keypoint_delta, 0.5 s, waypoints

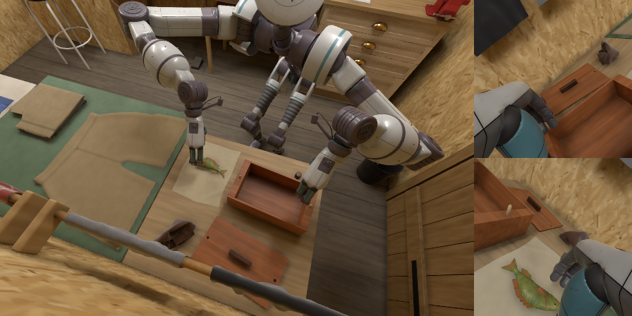R -135 815 477, 0 100 -1, -9 -1 -100, 71, tips 21 12 153, 30 103 155, 5 104 154. L 245 695 277, 0 100 1, 51 -1 86, 49, tips 22 -23 153, 30 -92 155, 6 -92 155. Camera 1690, 2 88 48, 100 -2 0

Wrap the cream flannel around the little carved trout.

R484496533499502501503499492t500500500i500500500m500500500 L403519570489500486514500514t500487498i500512498m500508499
